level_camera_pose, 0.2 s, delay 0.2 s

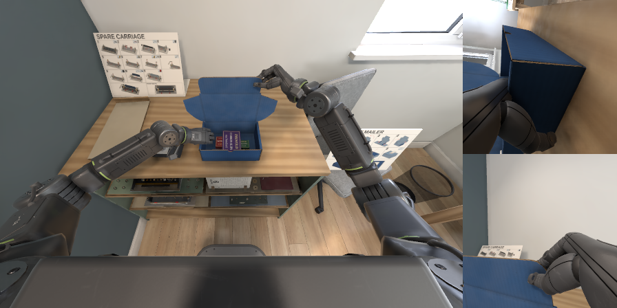R 81 269 474, -83 47 29, -1 -54 84, 0, tips 15 34 104, 17 44 106, 4 42 103, -11 39 103, -24 40 92. L -118 513 435, 0 80 60, -100 0 -1, 32, tips 13 -17 104, 17 -62 105, 4 -62 105, -11 -62 103, -23 -63 92. Base. Head 0 54. Camera 1339, 0 81 58, 100 0 0
R520567368417547529499446584000t500500500i500500500m500500500r500500500l500500500 L471628359500580560400500499032t500500500i500500500m500500500r500500500l500500500 B500500500 E500500

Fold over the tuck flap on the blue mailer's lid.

R520571366411529536499422562000t504537476i497472484m500493496r502494497 L470630359500579561400500499032 E500499
